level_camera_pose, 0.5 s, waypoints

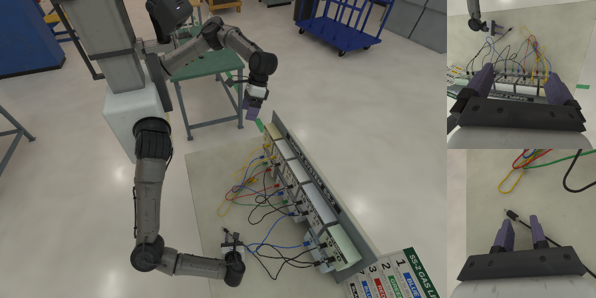R -27 992 344, -5 47 88, 100 0 6, 32. L 63 509 640, -27 92 -29, -8 28 96, 94. Base. Camera 1033, -5 74 67, 100 6 0
R493748336495547588600500506032 L516627410473592471492528596094 B500500500

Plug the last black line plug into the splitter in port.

R493752342496547588600500504032
